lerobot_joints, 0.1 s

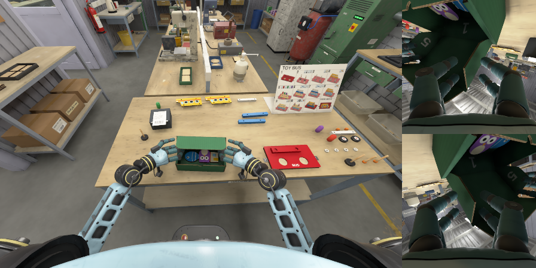R joints -25 11 -6 128 -135 38 66, 449 -109 996, 77 55 -32, -48 84 25, 38, tips 18 -28 131, 19 27 131, -19 27 131, -19 -28 131. L joints -21 21 -9 126 -130 34 70, 456 106 997, 74 -60 -32, 54 80 -25, 39, tips 18 28 131, 19 -27 131, -19 -27 131, -19 28 131. Torso joints 802. Base. Head 0 52. Camera 127 0 1496, 62 0 -78, 0 -100 0
{"right_j1.pos": -25.4, "right_j2.pos": 11.4, "right_j3.pos": -5.9, "right_j4.pos": 128.2, "right_j5.pos": -134.5, "right_j6.pos": 37.9, "right_j7.pos": 66.4, "right_grip.pos": 34, "right_thumb_x.pos": 18.2, "right_thumb_y.pos": -27.6, "right_thumb_z.pos": 131.2, "right_index_x.pos": 18.6, "right_index_y.pos": 26.8, "right_index_z.pos": 130.9, "right_middle_x.pos": -18.6, "right_middle_y.pos": 27.3, "right_middle_z.pos": 131.2, "right_ring_x.pos": -18.6, "right_ring_y.pos": -27.7, "right_ring_z.pos": 131.2, "left_j1.pos": -21.2, "left_j2.pos": 21.5, "left_j3.pos": -9.1, "left_j4.pos": 125.8, "left_j5.pos": -129.9, "left_j6.pos": 34.2, "left_j7.pos": 70.4, "left_grip.pos": 35, "left_thumb_x.pos": 18.3, "left_thumb_y.pos": 27.7, "left_thumb_z.pos": 131.1, "left_index_x.pos": 18.6, "left_index_y.pos": -27.4, "left_index_z.pos": 131.1, "left_middle_x.pos": -18.6, "left_middle_y.pos": -27.3, "left_middle_z.pos": 130.9, "left_ring_x.pos": -18.6, "left_ring_y.pos": 27.6, "left_ring_z.pos": 131.4, "t1.pos": 801.9, "forward.pos": 0.0, "left.pos": 0.0, "turn_left.pos": 0.0, "pan.pos": -0.1, "tilt.pos": 51.7}

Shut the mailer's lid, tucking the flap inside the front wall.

{"right_j1.pos": -26.7, "right_j2.pos": 11.7, "right_j3.pos": -5.0, "right_j4.pos": 130.5, "right_j5.pos": -134.7, "right_j6.pos": 39.6, "right_j7.pos": 67.5, "right_grip.pos": 34, "right_thumb_x.pos": 18.2, "right_thumb_y.pos": -27.8, "right_thumb_z.pos": 131.4, "right_index_x.pos": 18.6, "right_index_y.pos": 27.9, "right_index_z.pos": 131.0, "right_middle_x.pos": -18.6, "right_middle_y.pos": 27.4, "right_middle_z.pos": 131.5, "right_ring_x.pos": -18.6, "right_ring_y.pos": -28.4, "right_ring_z.pos": 131.0, "left_j1.pos": -22.6, "left_j2.pos": 22.3, "left_j3.pos": -7.8, "left_j4.pos": 128.2, "left_j5.pos": -130.0, "left_j6.pos": 36.1, "left_j7.pos": 71.5, "left_grip.pos": 35, "left_thumb_x.pos": 18.3, "left_thumb_y.pos": 27.1, "left_thumb_z.pos": 131.2, "left_index_x.pos": 18.6, "left_index_y.pos": -27.6, "left_index_z.pos": 130.8, "left_middle_x.pos": -18.6, "left_middle_y.pos": -27.5, "left_middle_z.pos": 130.8, "left_ring_x.pos": -18.6, "left_ring_y.pos": 27.7, "left_ring_z.pos": 131.1, "t1.pos": 801.9, "forward.pos": 0.1, "left.pos": 0.1, "turn_left.pos": 0.0, "pan.pos": -0.2, "tilt.pos": 51.7}
